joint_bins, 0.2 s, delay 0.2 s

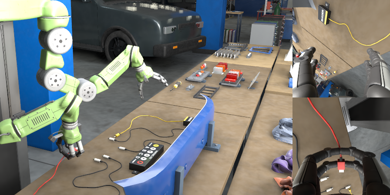R joints -45 -37 57 93 76 -147 -51, 236 48 43, -19 18 -97, -92 30 24, 0, tips 19 -6 129, 18 3 129, -18 14 129, -18 -15 130. L joints 60 -10 61 74 144 110 114, 351 664 178, 28 50 -82, -80 -35 -49, 126, tips 18 74 147, 18 -74 147, -18 -74 147, -18 74 147. Torso joints 746. Base. Camera 1010 -989 705, -37 88 -31, 92 40 2

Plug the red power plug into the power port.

153 130 141 106 151 131 146 0 128 128 128 128 128 128 128 128 128 128 128 128 128 128 128 128 128 128 128 255 128 128 128 128 128 128 128 128 128 128 128 128 128 128 128 128
